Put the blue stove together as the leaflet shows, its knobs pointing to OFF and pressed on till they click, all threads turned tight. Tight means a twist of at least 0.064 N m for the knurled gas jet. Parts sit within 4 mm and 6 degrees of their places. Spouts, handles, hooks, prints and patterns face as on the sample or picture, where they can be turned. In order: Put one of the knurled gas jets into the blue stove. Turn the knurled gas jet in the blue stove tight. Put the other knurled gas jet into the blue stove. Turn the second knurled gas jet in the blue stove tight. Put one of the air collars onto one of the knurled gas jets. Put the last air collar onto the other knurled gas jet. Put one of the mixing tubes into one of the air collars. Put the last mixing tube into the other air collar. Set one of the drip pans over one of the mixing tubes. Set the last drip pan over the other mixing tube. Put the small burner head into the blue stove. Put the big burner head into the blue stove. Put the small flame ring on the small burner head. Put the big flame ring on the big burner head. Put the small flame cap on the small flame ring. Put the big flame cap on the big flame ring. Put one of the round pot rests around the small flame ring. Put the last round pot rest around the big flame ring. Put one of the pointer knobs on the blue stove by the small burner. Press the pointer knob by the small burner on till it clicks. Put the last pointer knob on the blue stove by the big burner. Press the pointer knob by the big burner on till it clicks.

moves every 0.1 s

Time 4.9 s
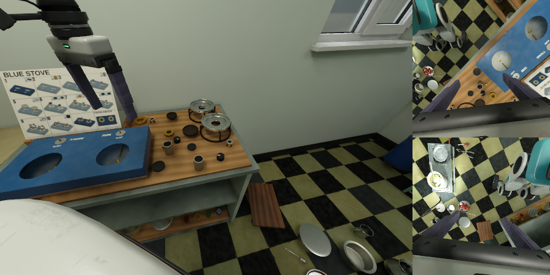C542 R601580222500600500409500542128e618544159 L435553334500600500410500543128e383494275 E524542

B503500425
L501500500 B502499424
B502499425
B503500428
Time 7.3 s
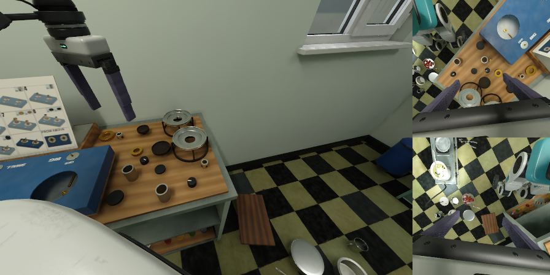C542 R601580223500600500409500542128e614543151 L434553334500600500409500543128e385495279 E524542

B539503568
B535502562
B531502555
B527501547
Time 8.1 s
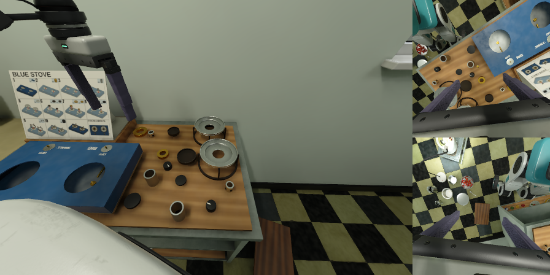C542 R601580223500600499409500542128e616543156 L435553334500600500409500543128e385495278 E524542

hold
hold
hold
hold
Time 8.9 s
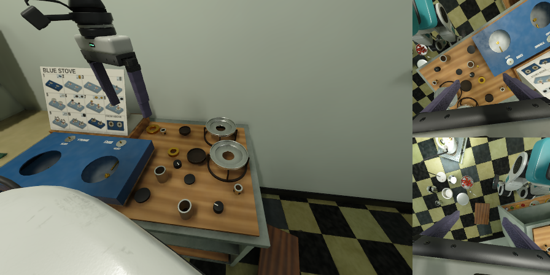C542 R599580210500600500415500553128e606543142 L449553341500600500416500554128e392494292 E531542

E554498
hold
hold
hold
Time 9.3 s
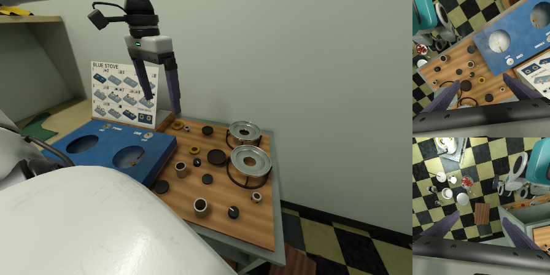C541 R596580195500600500424500565128e592543127 L466553347500600500424500565128e403495307 E540541

hold
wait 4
L498501501500499500500
L494502501500496500500
L490504502500494499500
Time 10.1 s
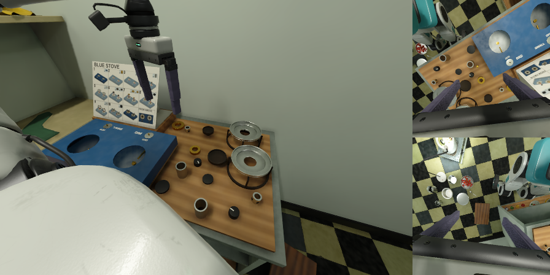C541 R595580195500600500424500565128e592543126 L465554348500600500423500564128e402495307 E540541

L487506502500492499500
L484509503499490499500
L482511503499488499500
L482514502499487498500
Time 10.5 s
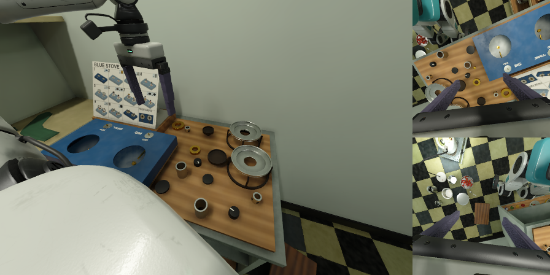C541 R595580195500600500424500565128e592544126 L458557349502600499414502551128e396501305 E540541

L483518500498486498500
L485521499498486498500e486522497
L488523499497486499500e487525500
L491525498496487499500e489527502
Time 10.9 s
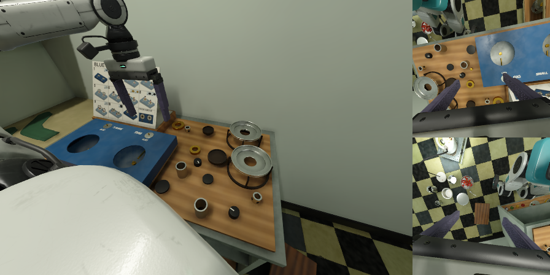C541 R595580195500600500424500565128e592543126 L452566349506600497405507531128e390511304 E540541

L496526497496488499500e491529504
L501526495497488499500e494530506
L506526495497490500500e498529509
L511525495497491500500e502528512
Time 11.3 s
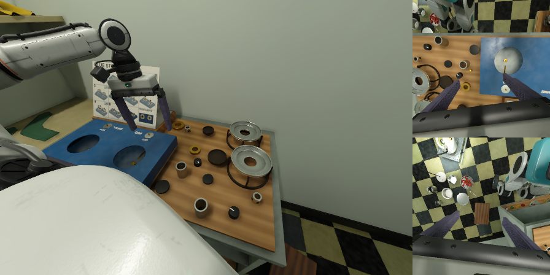C541 R595580195500600500424500565128e592544127 L452578347509599493401510513128e387524307 E540541

L515523495498493501500e505526514
L518520496499494501500e508523516
L519517496499495502500e510519516
L519514496500496503500e512514517
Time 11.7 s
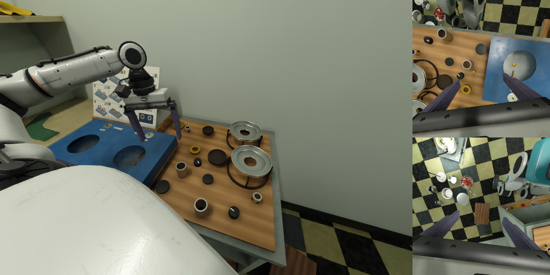C541 R595580195500600500424500565128e592544126 L459587345508599491400508503128e390534313 E540541

L518512496501497503500e512512515
L517508498503498502500e512509513
L516506499503498502500e512506512
L514504500503498503500
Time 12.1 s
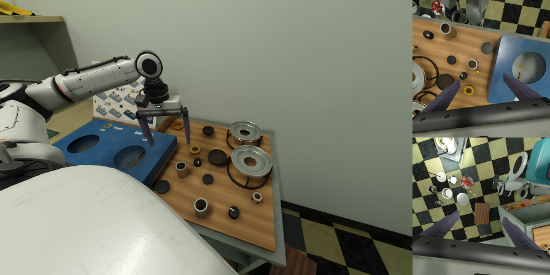C541 R595580195500600500424500565128e592544126 L467592344504600495400504499128e396539320 E540541

L511503500503499503500
L510502500503499502500
L507501500502499501500
L504500500502500501500
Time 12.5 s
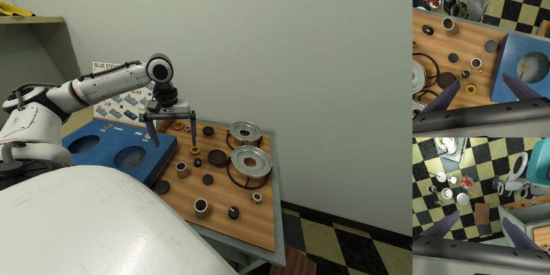C541 R595581195500600500424500565128e592544126 L471593344500600499400500497128e401543324 E540541

L503500500
hold
hold
hold
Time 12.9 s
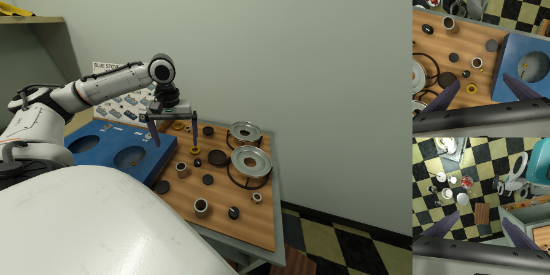C541 R595581195500600500424500565128e592544126 L472593344500600500400500497128e402543324 E540541

L499495500
L500491500
L501500501
L501515501
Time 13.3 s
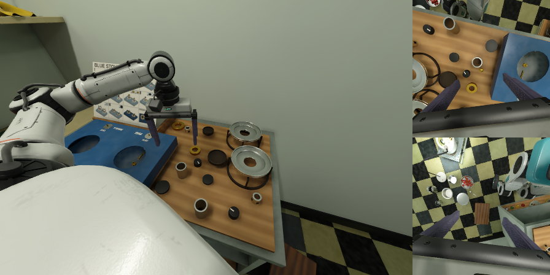C541 R595581195500600500424500565128e592544126 L472593344500600500400500497128e402543325 E540541

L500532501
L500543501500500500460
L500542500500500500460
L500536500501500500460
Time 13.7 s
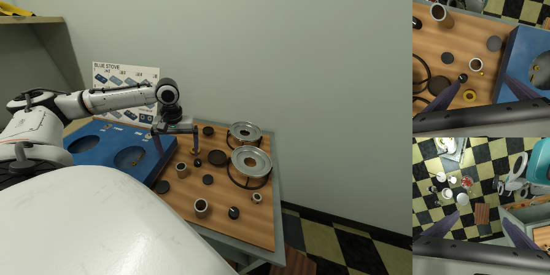C541 R595581195500600500424500565128e592544126 L472608344500600499400500497128e400545323 E540541

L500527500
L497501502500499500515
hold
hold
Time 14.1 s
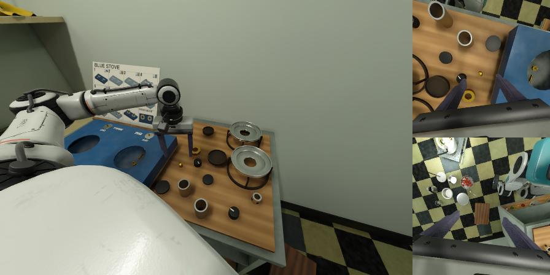C541 R595581195500600500424500565128e592544126 L471608345498600500400498496089e401545324 E540541

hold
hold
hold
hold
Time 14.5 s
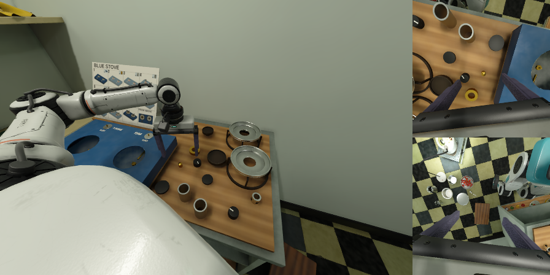C541 R595581195500600500424500565128e591544126 L473608345500600500400500497121e401545324 E540541

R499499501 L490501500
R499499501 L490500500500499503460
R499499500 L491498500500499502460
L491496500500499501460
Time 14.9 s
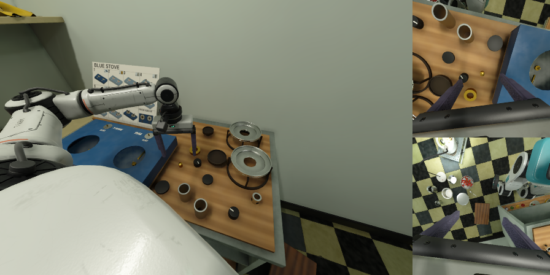C541 R595581195500600500424500565128e592543126 L472608345501600500400501496100e400544323 E540541

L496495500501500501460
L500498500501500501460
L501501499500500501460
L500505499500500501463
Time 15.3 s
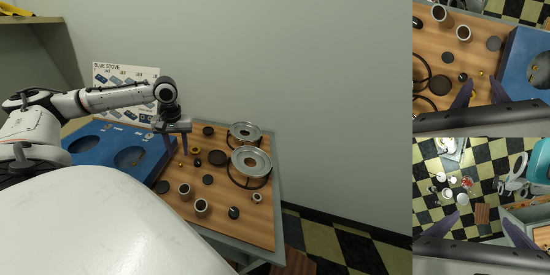C541 R595581195500600500424500565128e592544126 L472607344500600500400500497049e399544323 E540541

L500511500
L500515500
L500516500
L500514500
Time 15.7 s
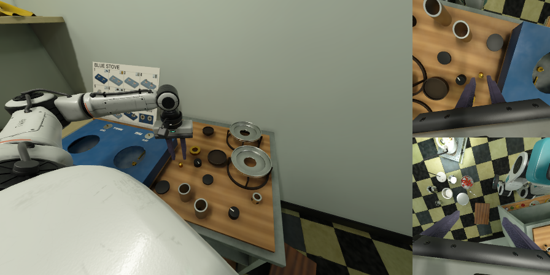C541 R595581195500600500424500565128e592544126 L472613344499600500400500497034e400545323 E540541

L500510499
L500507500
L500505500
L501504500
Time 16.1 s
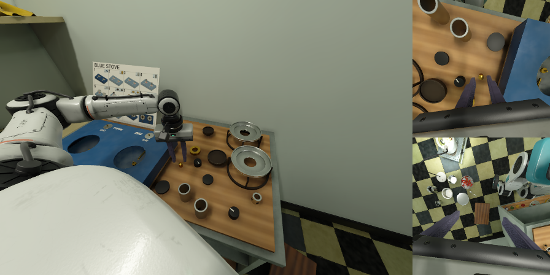C541 R595581195500600500424500565128e592544126 L472617344500600500400500497034e400546323 E540541

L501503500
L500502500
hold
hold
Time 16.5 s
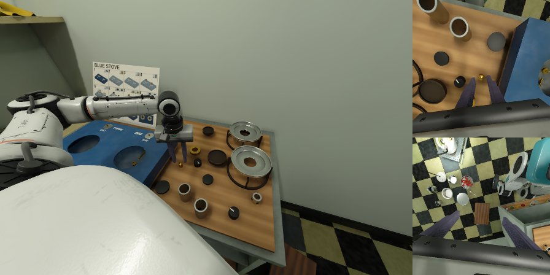C541 R595581195500600500424500565128e592544126 L472617344500600500400500497034e400546323 E540541

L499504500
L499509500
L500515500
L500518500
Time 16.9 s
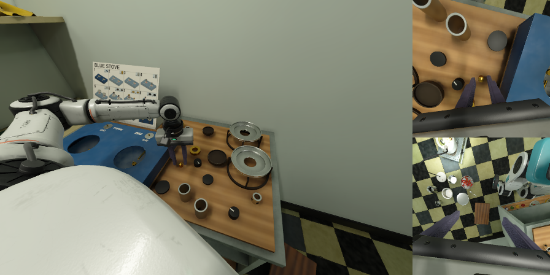C541 R595581195500600500424500565128e592544126 L472622344500600500400500497034e400547323 E540541

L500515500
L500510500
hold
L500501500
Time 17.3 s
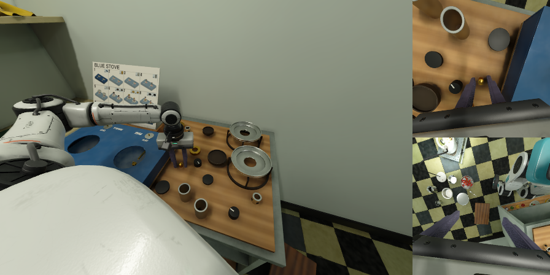C541 R595581195500600500424500565128e592544126 L471626344500600500400500497034e400548323 E540541

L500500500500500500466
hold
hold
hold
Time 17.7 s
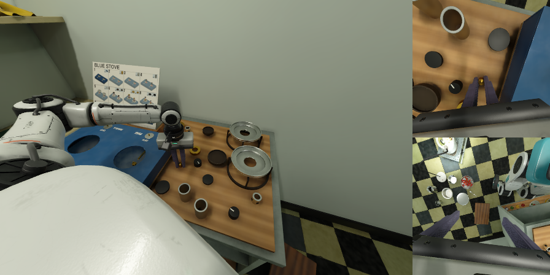C541 R595581195500600500424500565128e592544126 L471626344500600500400500497017e400548323 E540541

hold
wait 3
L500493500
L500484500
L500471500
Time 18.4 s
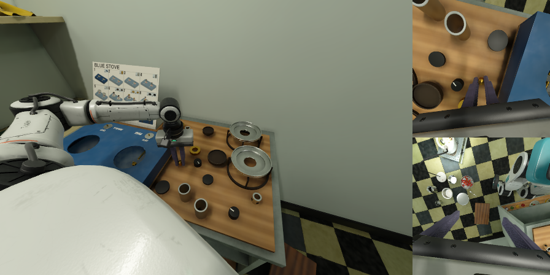C541 R595581195500600500424500565128e592544126 L471621344500600500400500497017e400547323 E540541

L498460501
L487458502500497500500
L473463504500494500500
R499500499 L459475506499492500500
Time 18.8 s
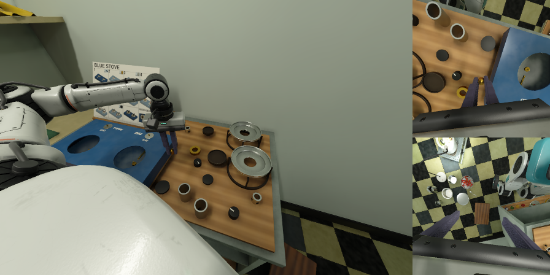C541 R595581195500600500424500565128e592544126 L463604346500600501400500491017e395540319 E540541

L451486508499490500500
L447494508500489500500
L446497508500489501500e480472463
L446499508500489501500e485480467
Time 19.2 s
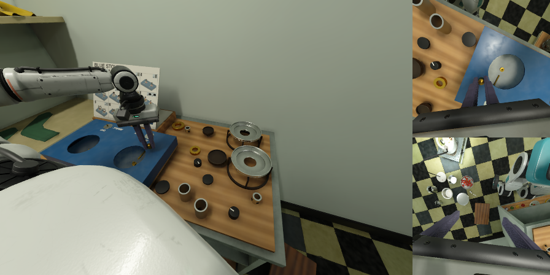C541 R595581195500600500424500565128e592544126 L439601350500600500403500474017e384525303 E540541

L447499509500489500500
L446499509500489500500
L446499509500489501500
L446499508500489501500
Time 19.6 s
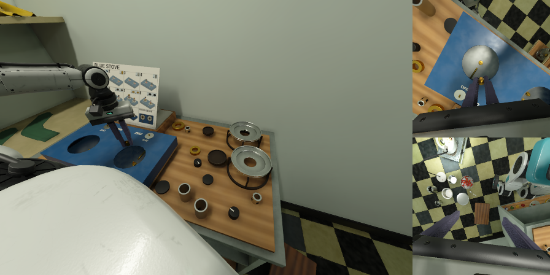C541 R595581195500600500424500565128e592544126 L415601354500600500409500458017e380518290 E540541

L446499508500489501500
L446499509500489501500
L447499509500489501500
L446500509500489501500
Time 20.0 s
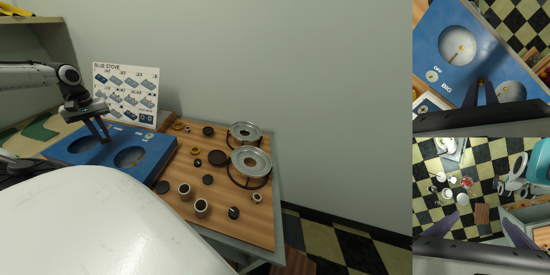C541 R595581195500600500424500565128e592544126 L391600358500600500418500443017e379516286 E540541

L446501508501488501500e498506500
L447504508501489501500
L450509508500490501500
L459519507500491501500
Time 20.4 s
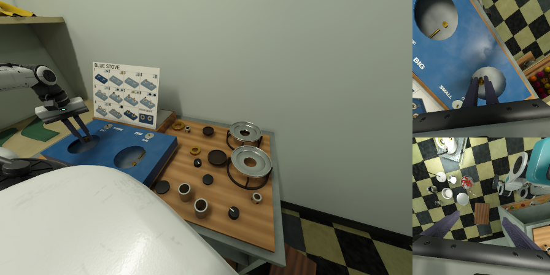C541 R595581195500600500424500565128e592544126 L368603361500600500429500430017e379520288 E540541

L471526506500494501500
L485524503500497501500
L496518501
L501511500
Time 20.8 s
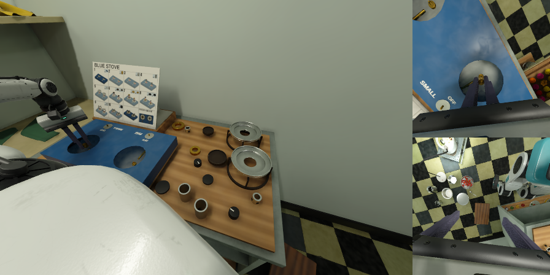C541 R595581195500600500424500565128e592544126 L362613363499600500432499427017e379524292 E540541

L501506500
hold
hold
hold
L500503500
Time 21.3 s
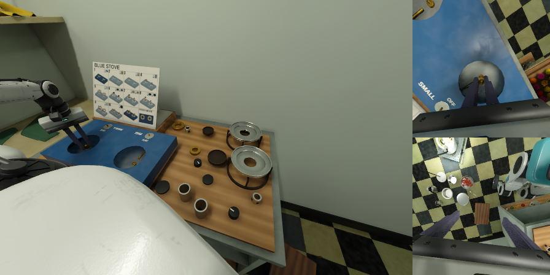C541 R595581195500600500424500565128e592544126 L363614363499600500432499427017e379524293 E540541

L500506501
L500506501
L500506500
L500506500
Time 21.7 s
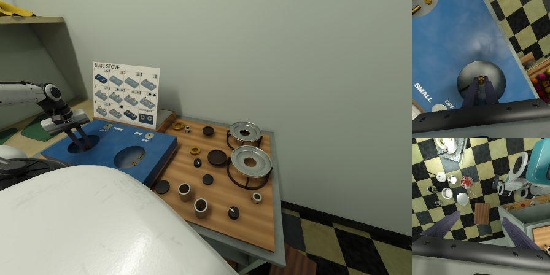C541 R595581195500600500424500565128e592544126 L362617363499600500432499427017e379525294 E540541

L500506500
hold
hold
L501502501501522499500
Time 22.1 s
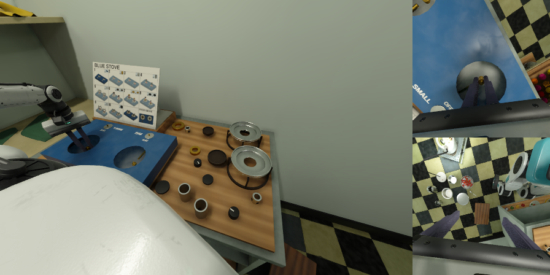C541 R595581195500600500424500565128e591544126 L362618363499600500428499430017e379526294 E540541

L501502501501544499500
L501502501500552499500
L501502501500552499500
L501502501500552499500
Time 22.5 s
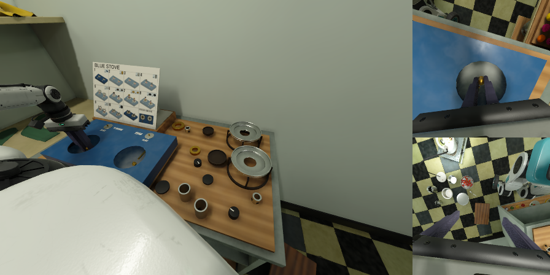C541 R595581195500600500424500565128e591544126 L362618363500600500400500490017e379527293 E540541

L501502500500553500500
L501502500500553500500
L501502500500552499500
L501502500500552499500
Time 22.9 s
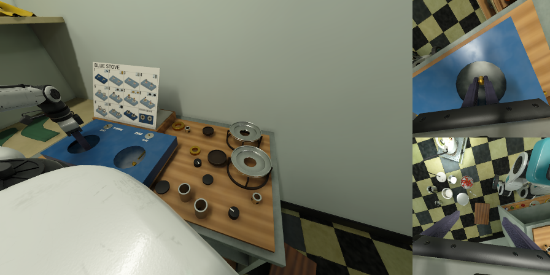C541 R595581195500600500424500565128e591544126 L362618363500600500430500572017e378529293 E540541

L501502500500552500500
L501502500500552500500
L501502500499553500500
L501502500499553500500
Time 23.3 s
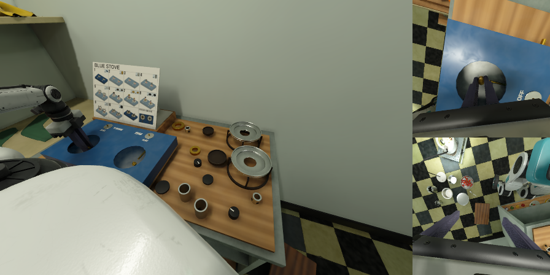C541 R595581195500600500424500565128e591544126 L362618363500600500503500600017e378530292 E540541

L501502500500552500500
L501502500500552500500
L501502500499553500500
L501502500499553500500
